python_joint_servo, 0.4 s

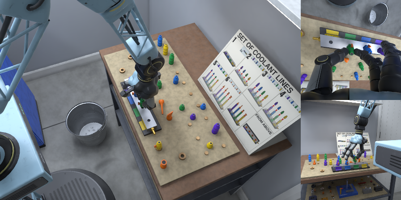R joints 9 34 12 124 2 23 -91, 582 46 106, -2 13 -99, 0 99 13, 13, tips 0 -19 175, 30 95 176, 0 17 177, -30 95 176. Torso joints 582. Base. Camera 297 -450 957, 30 47 -83, 84 -54 0
arm.servo_j([0.152, 0.601, 0.204, 2.169, 0.033, 0.395, -1.580])
arm.gripper.move(0.013)
arm.move_thumb(0.000, -0.019, 0.175)
arm.move_index(0.030, 0.095, 0.176)
arm.move_middle(0.000, 0.017, 0.177)
arm.move_ring(-0.030, 0.095, 0.176)
torso.move(0.582)
base.move(0.000, 0.000, 0.000)

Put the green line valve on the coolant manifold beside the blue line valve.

arm.servo_j([0.155, 0.610, 0.206, 2.169, 0.032, 0.385, -1.582])
arm.gripper.move(0.000)
arm.move_thumb(0.000, 0.007, 0.162)
arm.move_index(0.030, 0.095, 0.177)
arm.move_middle(0.000, -0.023, 0.155)
